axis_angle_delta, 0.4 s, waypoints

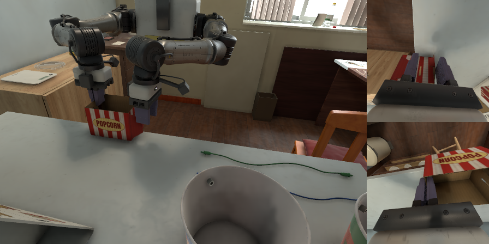R 642 -66 950, 0 0 -100, 0 100 0, 2. L 691 111 948, -1 -3 -100, 100 -9 0, 40. Base. Camera 1188 298 1250, -84 -14 -52, -19 98 5

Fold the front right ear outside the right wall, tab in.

right position: 0.0 0.1 0.0; rotation: 0.82 0.04 0.56 0.1; gripper: 0.0
left position: -2.1 -0.9 0.0; rotation: -0.74 -0.58 0.34 0.1; gripper: 4.0
base: 0.0 0.0 0.0
